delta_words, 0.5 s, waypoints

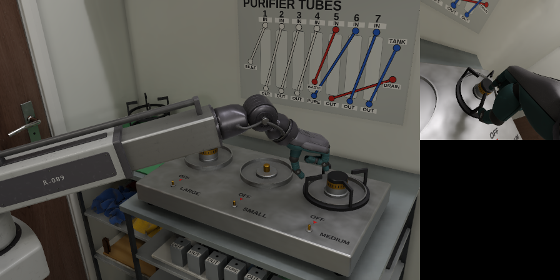R 224 550 923, 16 99 4, 97 -16 17, 26, tips 15 14 121, 15 78 123, 7 33 72, -8 29 67, -18 32 59. Base. Camera 706, -3 44 90, 100 7 0

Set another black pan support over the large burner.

R up 30 close 2t500503500i500500500m499503514r500502509l500500509 B500500500
